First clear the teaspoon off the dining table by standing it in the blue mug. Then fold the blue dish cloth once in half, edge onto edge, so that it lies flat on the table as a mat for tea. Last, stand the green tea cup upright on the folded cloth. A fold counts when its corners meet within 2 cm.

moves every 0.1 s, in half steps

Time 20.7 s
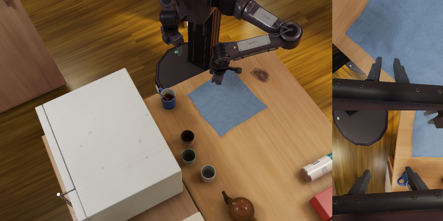C562 R487852516507600498559494420074e430754568 L540897499503599513467514407025e607811499

R517546466497560486460e484542458 L500494425489524494500
R517544466496560488460 L502498422489524494500
R515546465497560486472 L499500423491524495500
R514548467497560486500 L499500423489524496500
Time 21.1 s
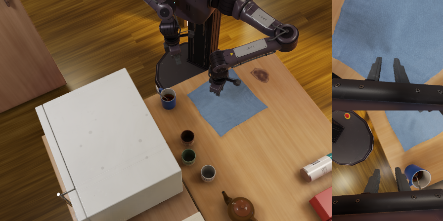C562 R491864507516598489510488401025e427763559 L540896480509599505449509414025e601808493

R516546468497560486500 L499498423489524496500
R516546468496560488500 L499498423489524496500
R517546466496560488500 L499498423489524496500
R517546466497560486500 L499500423489524494500
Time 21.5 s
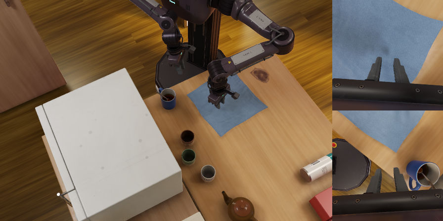C562 R495875499518596479463487408025e427774551 L540896462512599495434504425025e597806489

R517544466497558486500 L499500423488524493500
R515546465497560486500 L499498423489524496500
R515546465497560486500 L501496423489524496500
R517546466496560488500 L500498425489524496500e479488488
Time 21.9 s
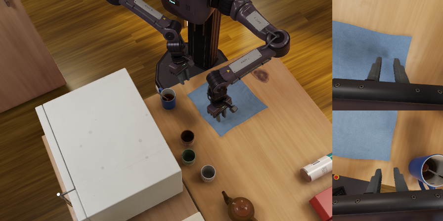C562 R499885490516594469425492435025e429786544 L540897444514598485422502438025e592806486

R516544468496558488500e531548473 L498498431489522496500
R513540471496552488500e530542477 L498496442491518496500
R511532476497544490500 L499498457494514498500
R508522484498532493500 L500498472496510499500
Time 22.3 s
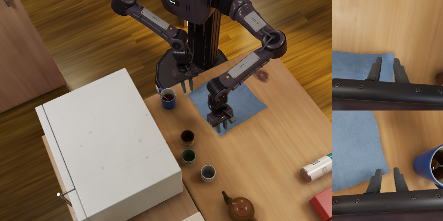C562 R502894484511592462406497466025e436795539 L539897432514596477414501449025e588803484

R505512491498518495500 L500498483496506499500
R501504498499508497500
R499500502
hold
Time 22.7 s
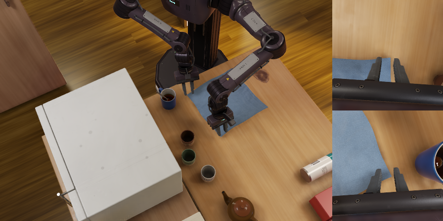C562 R503897482509591461402500478025e437798538 L539897428514596475412500452025e587803483

hold
hold
hold
hold
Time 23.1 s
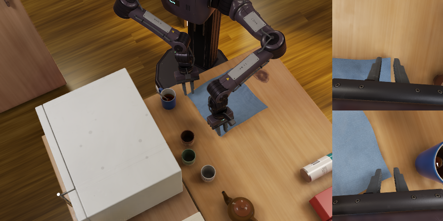C562 R503897482509591461402500478025e437798538 L539897428514596475412500452025e587803483

R499496504
hold
hold
hold
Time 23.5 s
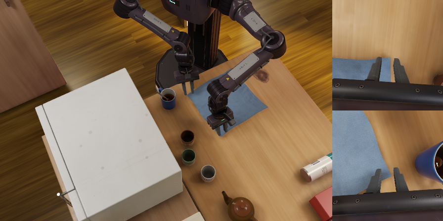C562 R502896482509591461403500478025e437798539 L539897428514596475412500452025e587803483

R500510504 L499510502
R498522506 L499522504
R499532504 L499530504
R499534502e502536494 L499532502
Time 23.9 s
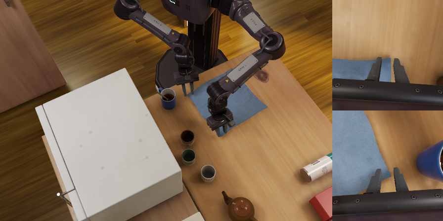C562 R502901482509591461402500478025e437800538 L539901428514596475412500452025e586805483

R501526503e497536497 L499524502
R499516504e496526499 L499516502
R499506504e498514499 L499506504
Re497508501 L500500504
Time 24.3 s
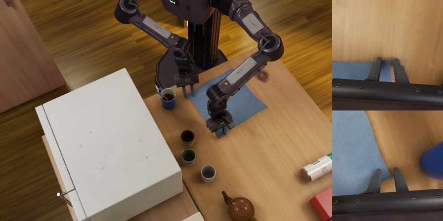C562 R502905482509591461402500478025e436806538 L539905428514596475412500452025e585806482

hold
hold
R503502499500500500497 L502500501500500500497
R503502497 L502502501
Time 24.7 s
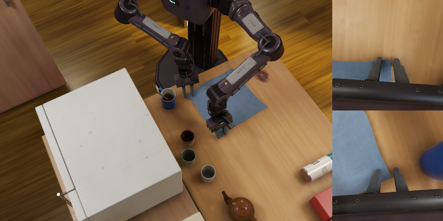C562 R503905482510591460402501478025e436806538 L539905428514596475412500452025e585806482

R503502497
R502502501499500502496
L501502503500500500497
R497502501500500500497
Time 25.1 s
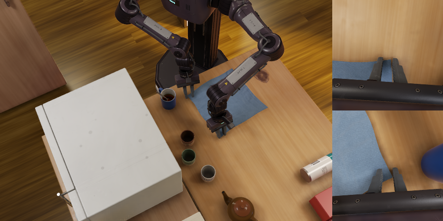C562 R503905481509591460402500478021e437806537 L539905428514596475412500452020e585806482

L499502502500500500497
R497502501502500501497
L499502502499500502497
R499502502499500502497
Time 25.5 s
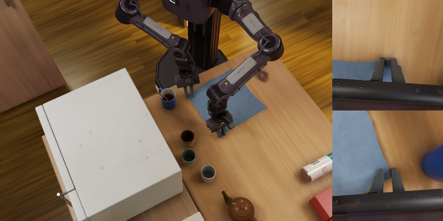C562 R503905481510591461403501478015e437806537 L539905428514596475412500452014e585806482

L499502502500500500497
R497502501500500500497
L499502502500500500497
R497502503500500500497
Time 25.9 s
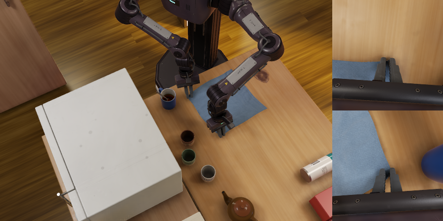C562 R503905481510591460403501478009e437806537 L539905428514596475412501452007e585806482

L499502502499500502497
R497504501499500502497
hold
hold
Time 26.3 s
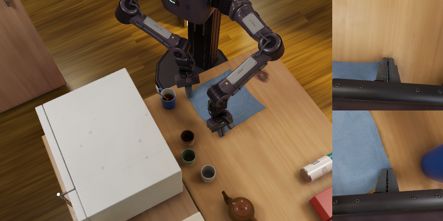C562 R503905481509591460403500478001e437806537 L539905428513596475412500452002e585806482

R497496501 L500492500500500500497
R497486501 L500482500
R497470501501500498505 L497464501501500503500
R497454503501496498500 L496448500502498505505
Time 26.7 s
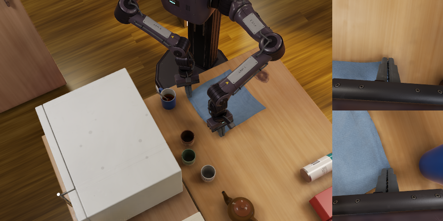C562 R503902481510591460403500478001e436805538 L539902428513596476412500452002e586805483

R495444502499492497500 L492440499507498509500
R492440499498488495500 L490438498514500514500
R489436494496484492500 L489436496518500520500
R489434494495480492500 L487438495519500522500
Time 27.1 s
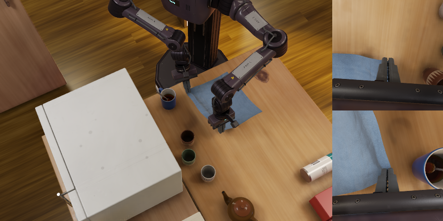C562 R501889480516590460405503469002e429798541 L537888427502599485413495451002e589803485

R491440496496480492500 L486446497518498520500
R490450498496482492500 L488456498515498516500e489484496
R492464499498488495500 L492470499510500512500e487482495
R496478499499492497500 L496480500506500507500e489486496
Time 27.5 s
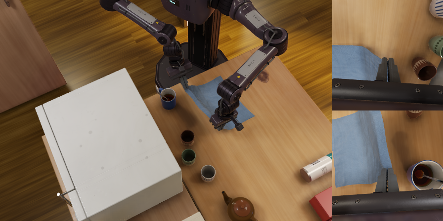C562 R499879479526588460410507458002e422793546 L535879426490599496414490450002e588799485

R500490500
R499496502
hold
hold
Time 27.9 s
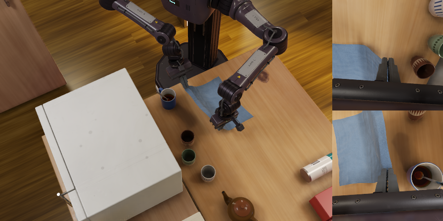C562 R499877479527588461411508455002e421792546 L535878426489599498414489449002e588799484

hold
hold
hold
R508500507499496497500 L506498507501500503500
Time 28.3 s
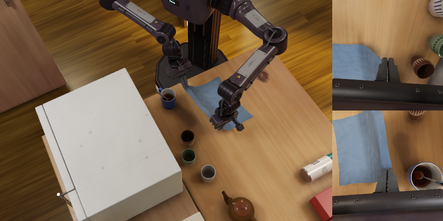C562 R499877479527588461411508455002e421792546 L535878426489599498414489450002e588799484

R516500514500494496500 L515498512504500508500
R530498524498488493500 L526496521508502512500
R546500532497482490500e498506499 L540496530513502518500
R557504541496476488500 L552502539518502522500
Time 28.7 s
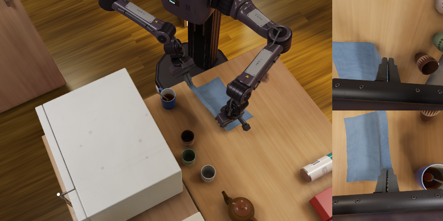C562 R506877483535586463416512447002e420793546 L540878429480598504415485449002e594801488

R562510545497474486500 L560510544519502524500
R562522545497474486500 L562520545519500524500
R559534543496476488500 L559530541519500524500
R556540540497480490500 L556538538518502522500
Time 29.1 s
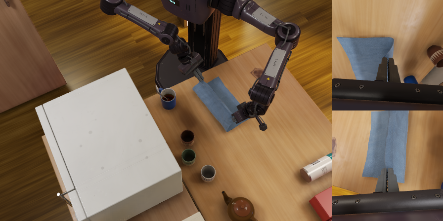C562 R520882492550581469429517432002e421800545 L554882438462591518418477447002e603807495

R551542536496482492500 L552542537515500516500
R546540532498486493500 L545540534512500513500
R542536531500492496500 L542534531507500509500
R540532530499494497500 L541530528504500506500
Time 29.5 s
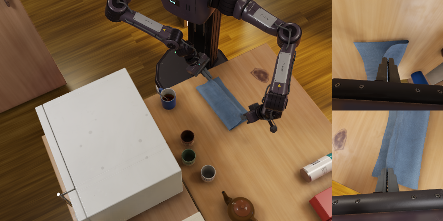C562 R530891499557578473437520425002e425808542 L565892445453584527421473445002e606810498

R536530529499496497500 L539528527503500503500
R528522523499496497500 L530520522503500503500
R518512515 L518512515
R505506508
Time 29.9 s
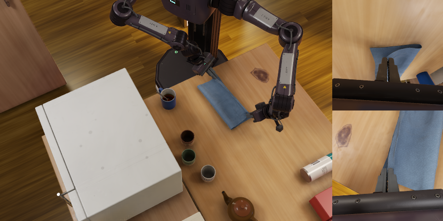C562 R537896504559577474440520423002e429812540 L571897450451582529422472445002e608811500

R500500504 L500498504
hold
L499498502
R501500503
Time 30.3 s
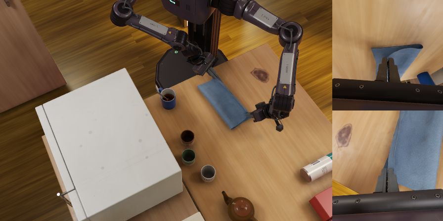C562 R537897504559577474440520423002e429813540 L572897450451582529421472445002e608811500

R506506507 L507504505
R511510511 L512510507
R515516512 L515514510
R515518512499498502500 L515516510
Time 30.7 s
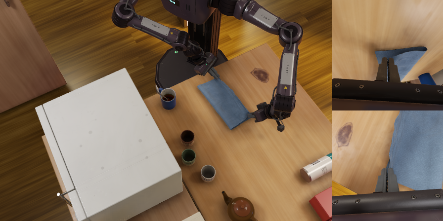C562 R539898505559577474440520423002e432814539 L573899450451582529421472445002e608812500

R511518511 L514516507
R507514509 L509512505
R502506505 L503506503
hold
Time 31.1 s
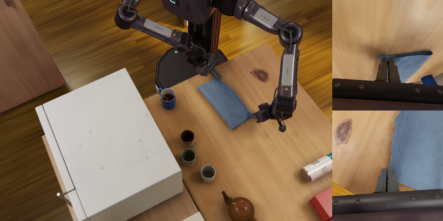C562 R542902506558577474440519422002e434816539 L576902452451582529421472445002e608812500

L499498502500498500500
hold
L501496503500500500500
hold
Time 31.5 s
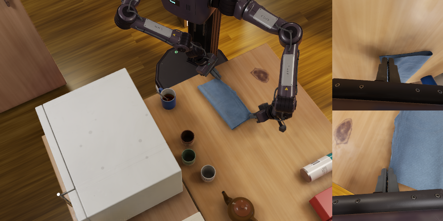C562 R542902506558577474440519422002e434816539 L576903452451582529422473444002e608812500

hold
hold
L499498504
hold
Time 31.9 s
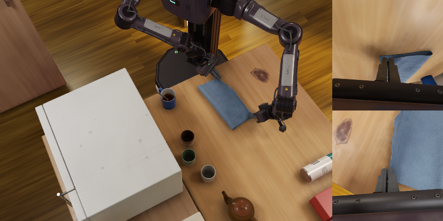C562 R542902506558577474440519422002e434816539 L576903452451582529422473444002e608812500

R502500505 L502498505
R504500506 L506496507
R502498505 L506496507
L504498506
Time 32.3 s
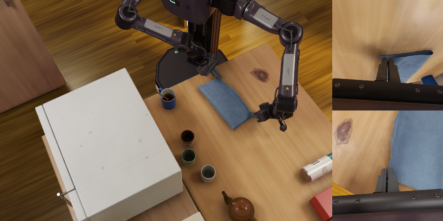C562 R542902507558577474440519422002e434817538 L577903452451582529422472444002e609812501

L503498503
hold
hold
hold
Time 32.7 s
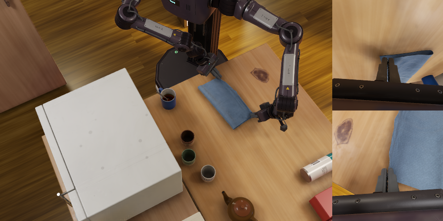C562 R542902507558577474440519422002e434817538 L577903452451582529422473444002e609812501

R499500504500500500516 L500496504500500500516
hold
L499498502
hold
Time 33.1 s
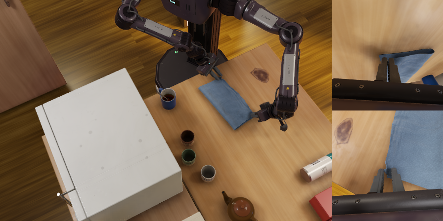C562 R542903507558577474440519422018e434817538 L578903452451582529422473444009e609812501

hold
hold
hold
R499494502 L499494504
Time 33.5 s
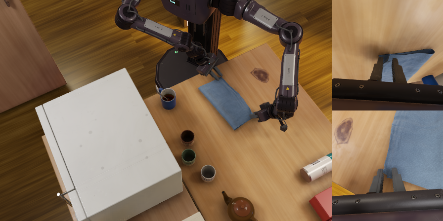C562 R542903507558577474440520422018e434817538 L578903452451582529422473444018e608812501

R499488502 L499488504
R499480502 L499480502
R499474502e501480498 L501472503
R499470502 L500470504
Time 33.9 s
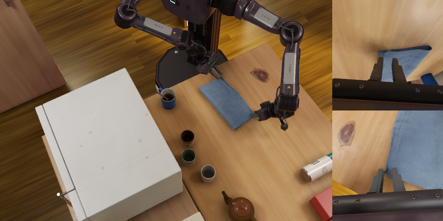C562 R542899507558577474440520422018e434814538 L578899452451582529422473444018e609812502

R501468503 L497474503e498494499
R499466502 L497482501e496492494
R499470502 Le494490493
R499484502
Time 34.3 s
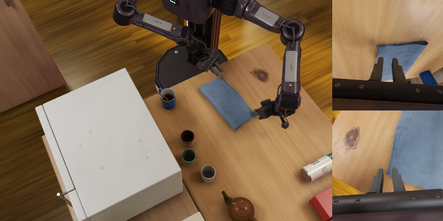C562 R542892507558577474440519422018e433810539 L577895452451582529422473444018e610811502

hold
L500498504
hold
R500498504498500499507 L497498503
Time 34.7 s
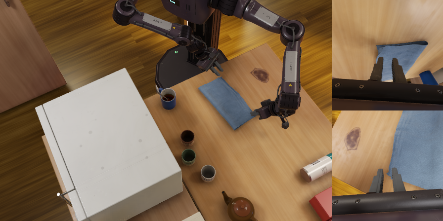C562 R542892507558577474440519422018e433809539 L578895452451582529422473444018e610811502

R503500503497502501500 L492502499
R505506504496502505500 L482508496
R509512505490504509500 L475516493
R512516507487506512500 L477524493
